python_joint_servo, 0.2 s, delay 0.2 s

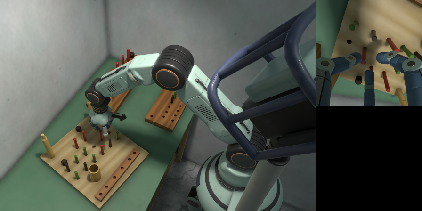R joints -4 40 92 0 43 -70, 538 36 136, -1 0 -100, 28 96 0, 28, tips 0 -22 146, 19 11 146, -19 11 146. Torso joints 308. Camera 98 601 1207, 21 -58 -78, -90 -42 7
arm.servo_j([-0.065, 0.690, 1.612, -0.008, 0.753, -1.221])
arm.gripper.move(0.028)
arm.move_thumb(0.000, -0.022, 0.146)
arm.move_index(0.019, 0.011, 0.146)
arm.move_middle(-0.019, 0.011, 0.146)
torso.move(0.308)

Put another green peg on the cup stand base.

arm.servo_j([-0.196, 0.838, 1.373, -0.022, 0.846, -1.134])
arm.move_thumb(0.000, -0.023, 0.146)
